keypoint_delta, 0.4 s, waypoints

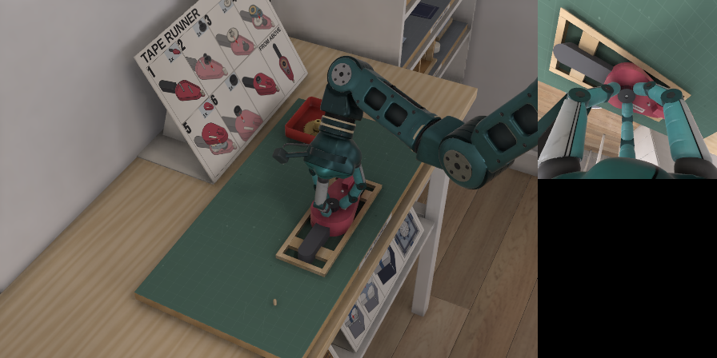R 79 1024 1033, 0 100 0, 45 0 89, 25, tips 0 -21 153, 17 10 153, -19 11 153. Camera 1098, -2 68 73, 100 3 0

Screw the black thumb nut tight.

R501501500499500523500500476t500516492i481489488m519489489
